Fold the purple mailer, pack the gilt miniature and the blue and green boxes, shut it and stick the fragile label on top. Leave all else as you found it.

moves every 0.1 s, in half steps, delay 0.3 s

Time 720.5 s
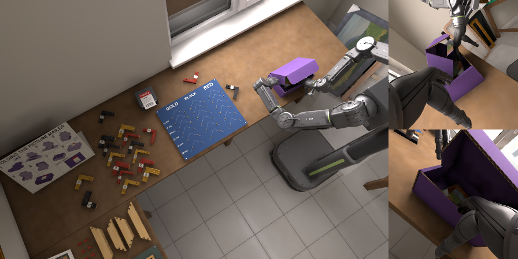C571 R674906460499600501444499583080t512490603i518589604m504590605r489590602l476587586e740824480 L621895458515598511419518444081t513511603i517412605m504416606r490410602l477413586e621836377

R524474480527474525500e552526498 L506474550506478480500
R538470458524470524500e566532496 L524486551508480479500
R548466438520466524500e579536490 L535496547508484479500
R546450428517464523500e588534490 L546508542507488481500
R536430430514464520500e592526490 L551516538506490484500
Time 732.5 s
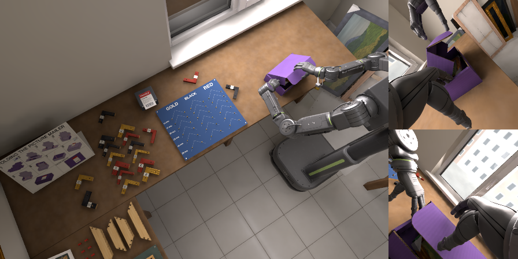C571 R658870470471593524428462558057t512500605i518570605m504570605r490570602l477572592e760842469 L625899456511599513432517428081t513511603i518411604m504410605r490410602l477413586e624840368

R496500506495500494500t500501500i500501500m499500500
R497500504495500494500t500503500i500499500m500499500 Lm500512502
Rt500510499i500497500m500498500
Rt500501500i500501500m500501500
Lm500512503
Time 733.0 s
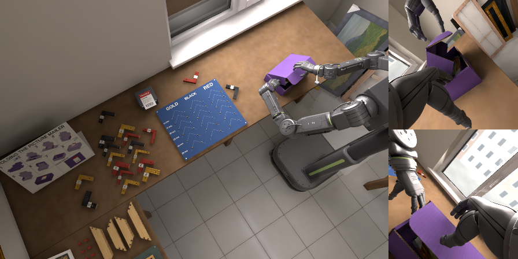C571 R657870471475595520426468560048t513507605i518568605m503569605r490570602l477572592e758840470 L625899456511599513432517428081t513511603i518411604m503410605r490410602l477413586e624840368

hold
hold
hold
R502512504507502510500
R502524504515502517500
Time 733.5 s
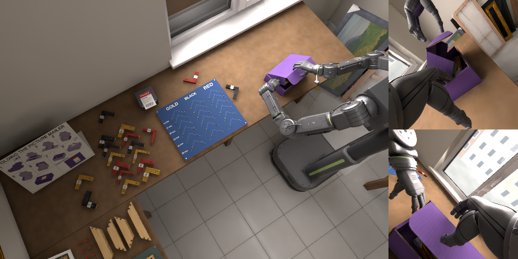C571 R657870471477595519426470560047t513509605i518569605m503570605r490570602l477572592e758840470 L625899456511599513432517428081t513511603i518411604m503410605r490410602l477413586e624840368

R503534505519502522500
R498534505516502521500e519518480
R493532510510500513500
R487526515501500502500t500501499
R484524518491500491500
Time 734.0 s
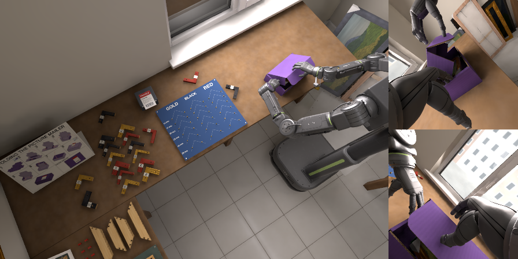C571 R657874472469591526430459558048t513509605i518569605m503570605r490570602l477572592e760842468 L625899456511599513432517428081t513511603i518411604m503410605r490410602l477413586e624840368

R481520520485500483500
R482518522480500476500
R481516520478500473500
R487512515483500477500t500503500 Lm500513502
R493506508
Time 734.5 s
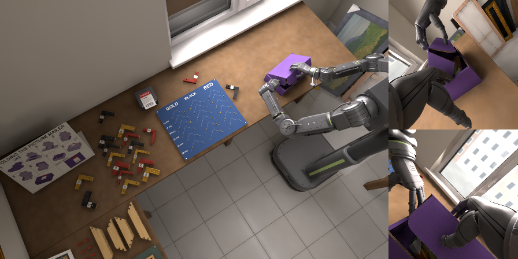C571 R654879475471593524429463560049t513508604i518569605m503570605r490570602l477572592e758842467 L625899456511599513432517428081t513511603i518411604m503410605r490410602l477413586e624840368

Rt499504501
Rt499505501
hold
Rt500506500
hold
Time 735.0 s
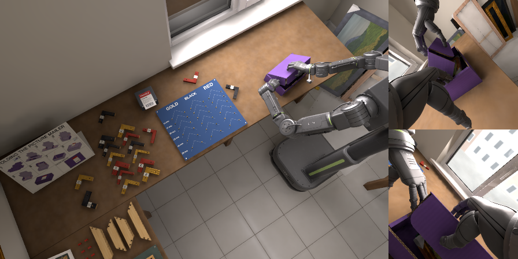C571 R652881476482597515425477562050t513506604i518569605m503570605r490570602l477572592e752840470 L625899456511599513432517428081t513511603i518411604m503410605r490410602l477413586e624840368

R501502502t500504500i500499500m500499500r500498500l500498500
R501512502497500499500t500508500i500496500m500498500r500494500l500494500
R501522502
R505532496503500505500
R509536491510500513500
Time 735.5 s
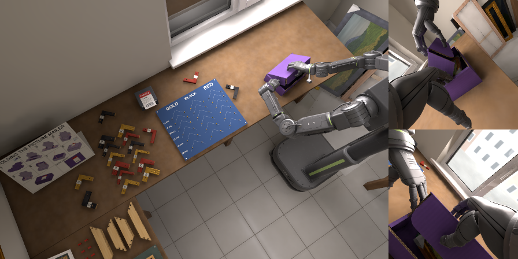C571 R652881476483597515425477562049t513507605i518569605m503569605r490569602l477570592e752839470 L625899456511599513432517428081t513511603i518411604m503410605r490410602l477413586e624840368

R513538490516500519500t500506500e528524476
R515540489519500522500t500504500i500499500e531526472
R514540487520500524500t500503500m500501500
R514540487520500524500t500503500i499500500
R510530489515500517500t500506500i499498500
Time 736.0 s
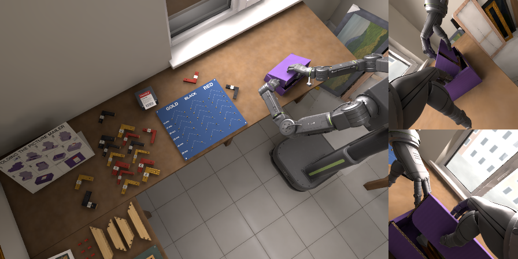C571 R653886475476595520427469561048t513508605i518568605m503568605r490564602l477566592e755842467 L625899456511599513432517428081t513511603i518411604m503410605r490410602l477413586e624840368

Rt500509499i500497500m500499500
hold
Ri500496500m500498500
R502504499t500507500
hold
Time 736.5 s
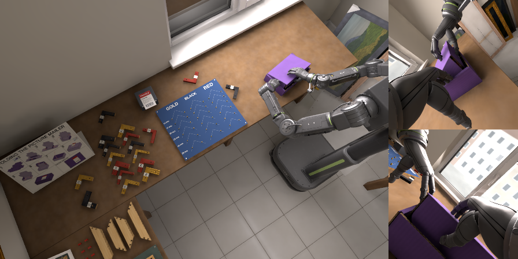C571 R655891474465589529432454557049t513508605i518569605m503570605r490565602l477566592e759847461 L625899456511599513432517428081t513511603i518411604m503410605r490410602l477413586e624840368

R504504500498500496500t500504500i500497500m500499500r500499500
R506506499494500492500t500501500i500499500m500499500r500499500
R510508498490498487500t500499500i500501500m500501500r500501500l500501500
R513510494485498483500t500499500i500501500m500501500r500502500l500502500
R515510491481500478500t499500500i500502500m500502500r500502500l500503500
R516510488480500476500t499499500i500501500m500502500r500502500l500503500
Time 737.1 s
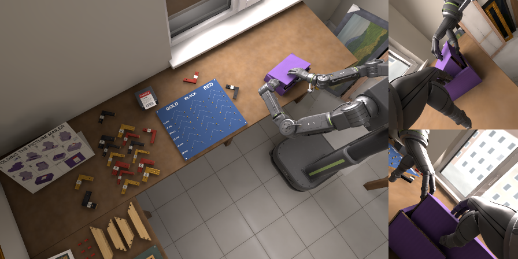C571 R655892473466590528431456558052t513506605i518571605m503571605r490566602l477566592e759847461 L625899456511599513432517428081t513511603i518411604m503410605r490410602l477413586e624840368

R516510486480500476500t500493500i500506500m500506500r500512500l500508499 Lm500514502
R517510483481500478500t500488500i499512500m500512500r500513500l500513497
R515510484484500481500t500486498i499517497m500517498r500518499l500515495
R515514484488500484500i499513496m500515498
R513518485490500489500t500495499i500507497m500509499r500507500l499506497
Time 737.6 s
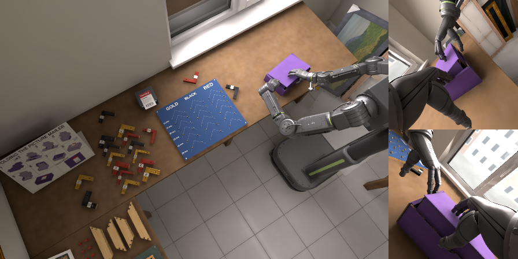C571 R659894471480597517426474562065t513501605i518578605m503579606r490575603l477573591e759845464 L625899456511599513432517428081t513511603i518411604m504410605r490410602l477413586e624840368

R513520485l499503498
R514520487m500500501l499502499e504502500
R512520488i501500499m500497500 Lm500513503
R511518490499500498500i501499500m500495501l500499501
R509518491i501499500m500493501l501500500
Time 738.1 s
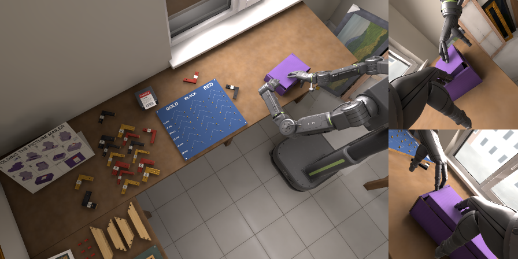C571 R662897468488599510424485563080t513489603i517594602m503598604r489591602l477587586e758845464 L625899456511599513432517428081t513511603i518411604m504411605r490410602l477413586e624840368

R508516494i500499500m500493502l500501500
Rm500492502 Lm500513502
Ri500501500m501492502
Ri500501499m501492502
Rm500491502
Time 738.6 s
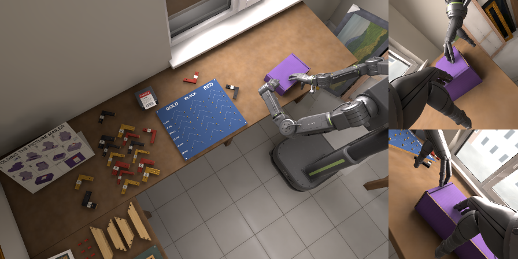C571 R663900466488599509424485563080t513489603i518590604m503595604r489590602l477588586e759846464 L625899456511599513432517428081t513511603i518411604m503410605r490410602l477413586e624840368

Ri500499500m500490502 Lm500512502
Rm500489502
Rm500488502
hold
Rm500488502
Rm500488502
Rm500487502
hold
Rm500487502
hold
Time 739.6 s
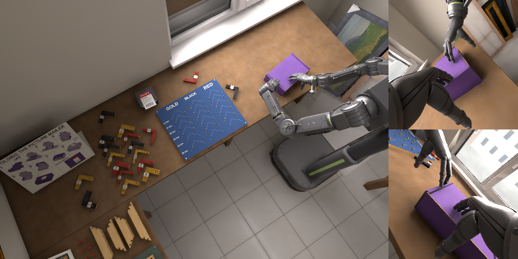C571 R663900466488599510424484563080t513489603i518589604m503591605r489590602l476588585e759846464 L625899456511599513432517428081t513511603i518411604m503410605r490410602l477413586e624840368

hold
Rm501487502
hold
hold
Rm500487502
hold
Lm500511502
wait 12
Rm500487502
hold
hold
hold
hold
hold
hold
hold
Rm501488502
hold
hold
hold
Rm500488502
hold
hold
hold
hold
Rm500488501
hold
hold
R502502499 L499506498t500499500i500503501m499511502r500501500l500501501
R504480500496498497500 L495476503499494503500t500494501i500509501m500509500r500507500l500505503
R508454503t500503501i500493502m500492501r500497500l500498501 L486442507504486503500t500489501i500514501m500513500r500512500l500509505e477478475
R518436514499490498500t500508501i500487501m500495499r500492500l500494504 L474424515513476500500t500485501i500512500m500511500r500512500l500509504
R531430523500484500500t500511501i500484501m500495499r500489500l500491505 L466424516522470499500t500487500i500511500m500511500r500512500l500509503
R541434532500476500500t500512500i500488500m500490499r500489500 L460436519528466498500t500488500i500512500m500512500r500512500l500510501
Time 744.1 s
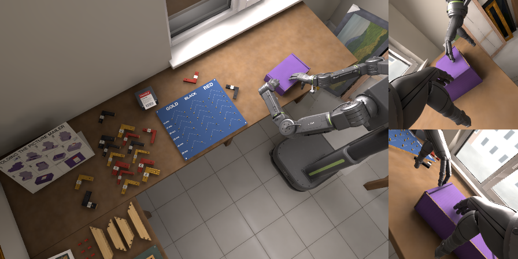C571 R664899466489599509424485563080t513489603i518589604m503581606r489590602l476588585e760846464 L625898456510599513433516427077t513507604i518418606m503417606r490414602l477416588e623840368

R548438537501474502500t500512500i500488500m500488500r500489500l501493503 L457444522530462499500t500489500i500510500m500512500r500512500l500507501
R550442541499472503500t500512500i500488500m500488500r500489500l501490502 L456448523532462498500t500493500i500502500m500501500r500507500l500506500
R551442543498472501500t500513500i500489500m500488500r500489500l500489501e563434554 L456448523531462496500t501479496i500509498m500504499r500505500l500505500
R551442543500472500500t500512500i500495500m500495500r500488500l500488500e559428552 L455448521531462496500t500499500i500502500m500503500
R551442543500472500500i500497500m500495500r500495500l499491500 L455448521530460497500t501493498i500506499m500505499
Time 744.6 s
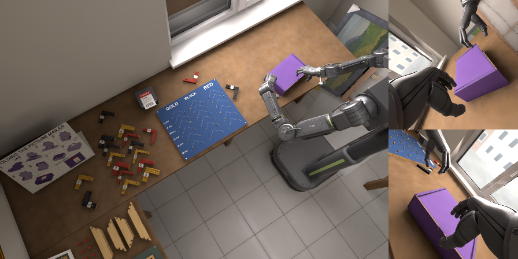C571 R670885471487599508416485552049t513506604i518567605m503569605r490573603l477577591e768839472 L617884461506595530451529418040t513487605i518436605m503434605r490434602l477431592e621837361

R551444543501472502500t500502500i500496500m500498500r500495500l500494500 L457448520530460499500t500507501i500497500m500502500
R551444543499472503500i500499500m500498500l500499500 L457448522532460498500i500498500
R550442541498472501500t500502500i500498500m500499500l500499500 L457448522532462498500i500497501
R550442541498472501500t500502500i500501500 L457450522531462496500
R550442541500472500500 L457450522530462497500
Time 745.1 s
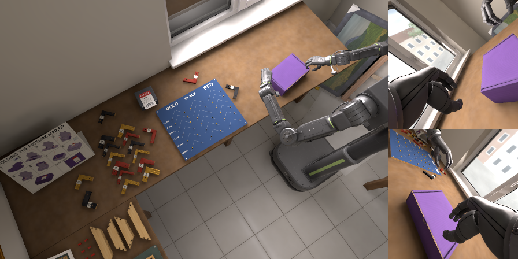C571 R680874480486599505407485535027t513518605i518557605m503559605r490561603l477562592e781825482 L607873467497587550475548416029t513480603i518439605m503438605r490437602l477435592e623838356

R551442543501472502500 L456448523532460498500
R551442543501472502500 L458448524532460498500
R551442543498472501500 L458448524532462498500
R549442543498474501500 L458450524530462499500
R549442543498474501500 L458450524530460499500
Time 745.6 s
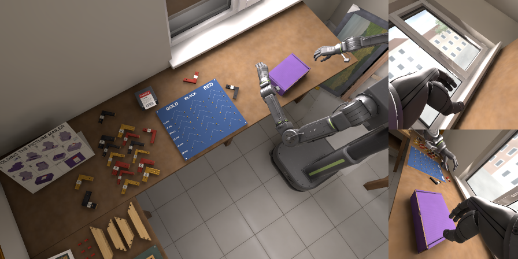C571 R690863488484599502402484515026t513520605i518558605m503559605r490559603l477561592e792809487 L597863472483574565498566425033t513483604i518437605m503438605r490437602l477435592e627842356

R548442542501472502500 L456450525530460497500
R546444538501474502500 L459454521530462497500
R532460527501480502500 L472468515522472499500
R518476514
L494494501504492500500
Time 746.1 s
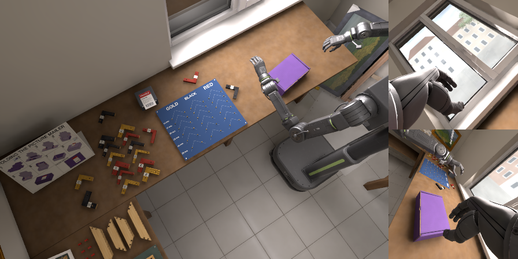C571 R700851497484599499401484497026t513520605i518558605m503559605r490559603l477561592e801796486 L588852478466559573518580443033t513483604i518437605m503438605r490437602l477435592e640851366

hold
hold
hold
B500501500
B501506500
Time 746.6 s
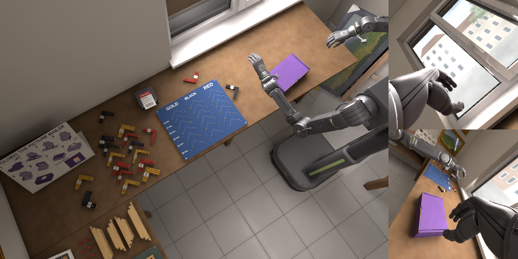C571 R704847500483599498402483490026t513520605i518558605m503559605r490559603l477561592e804794485 L585849479459554573523584451033t513483604i518437605m503438605r490437602l477435592e648854374

B502513499
B503519499
B504525499
B505532499
B506538498
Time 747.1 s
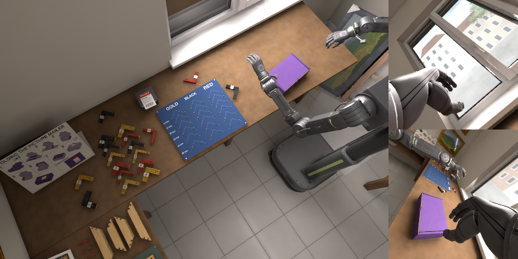C571 R701847499483599498402483490026t513520605i518558605m503559605r490559603l477561592e801794484 L582848479459554573523584451033t513483604i518437605m503438605r490437602l477435592e645854373

B507543498
B508548498
B508553498
B509557497
B510561497
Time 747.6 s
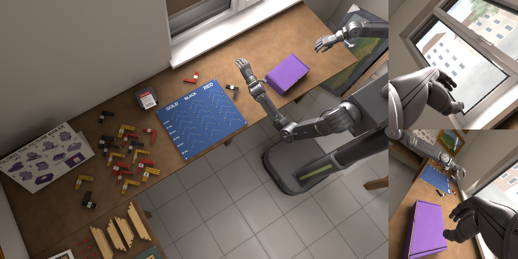C571 R682847491483599498402483491026t513520605i518558605m503559605r490559603l477561592e784794477 L563849471459554573523584451033t513483604i518437605m503438605r490437602l477435592e628854366

B510564497
B511566497
B511568497
B511570497
B511570497
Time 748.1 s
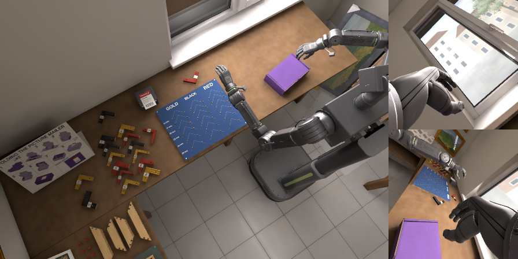C571 R653847479483599498402483492026t513520605i518558605m503559605r490559603l477561592e755794464 L533849460460554574522584450033t513483604i518437605m503438605r490437602l477435592e598854355

B512570496
B511570496
B511569497
B511566497
B510564497
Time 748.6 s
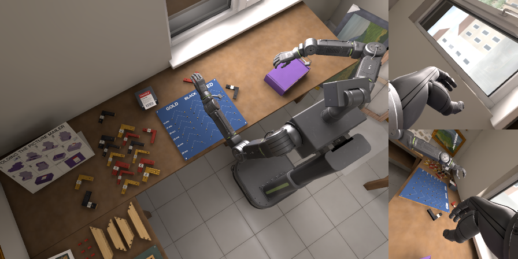C571 R618847465483599499402483493026t513520605i518558605m503559605r490559603l477561592e721794449 L498849448461554574522584450033t513483604i518437605m503438605r490437602l477435592e562854342

B509561497
B509558498
B509554498
B508549498
L503498501 B507544498
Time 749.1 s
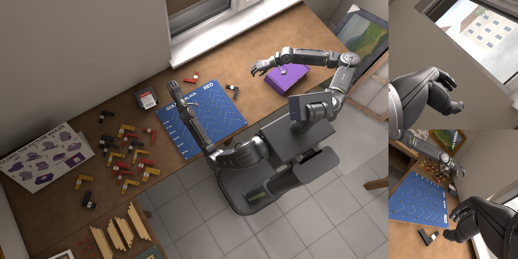C571 R585847452483599499402483494026t513520605i518558605m503559605r490559603l477561592e688794435 L466849437462554575521584450033t513483604i518437605m503438605r490437602l477435592e527854330

B506538498
B505532498
B504527499
B504521499
B503514499
